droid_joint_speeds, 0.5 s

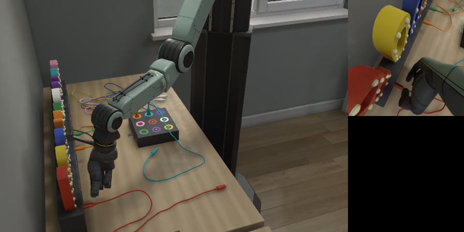R joints 21 34 51 -5 -75 138, 712 -246 70, 65 12 -75, -66 -40 -64, 11, tips 21 35 128, 23 79 130, 8 52 85, -13 50 74. Torso joints 768. Base. Camera 1377 190 840, -81 -22 -53, -26 97 -1

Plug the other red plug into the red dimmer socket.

[-0.01, -0.15, 0.31, 0.00, -0.16, 0.00, 0.91, 0.002, 0.001, 0.000, -0.001, -0.002, -0.001, 0.000, 0.001, 0.003, 0.000, -0.004, 0.006, 0.000, 0.000, 0.000, 0.000]
